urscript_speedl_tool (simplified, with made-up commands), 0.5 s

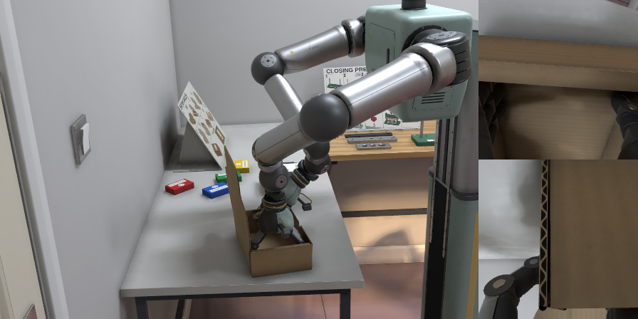R 21 746 1538, -75 66 -10, 16 3 -99, 18, tips 0 -12 145, 23 21 146, 0 24 146, -23 22 146. L 59 779 1355, 0 100 3, -99 1 -17, 122, tips 0 70 145, 23 -69 147, 0 -69 146, -23 -69 147. Base. Camera 1598, -2 34 94, 100 6 0

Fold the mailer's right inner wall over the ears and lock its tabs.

right: speedl(in_tool([-0.057, 0.002, -0.050, -0.04, 0.56, 0.02]), a=5)
right: rq_move(136)
right: set_thumb([0.000, -0.029, 0.000])
right: set_index([0.000, 0.036, 0.000])
right: set_middle([0.000, 0.035, 0.000])
right: set_ring([0.000, 0.035, 0.000])
left: speedl(in_tool([0.001, 0.003, -0.052, -0.01, 0.00, -0.02]), a=5)
left: rq_move(1)
left: set_thumb([0.000, 0.000, 0.000])
left: set_index([0.000, 0.000, 0.000])
left: set_middle([0.000, 0.000, 0.000])
left: set_ring([0.000, -0.003, 0.001])
set_base([0.000, 0.000, 0.000])
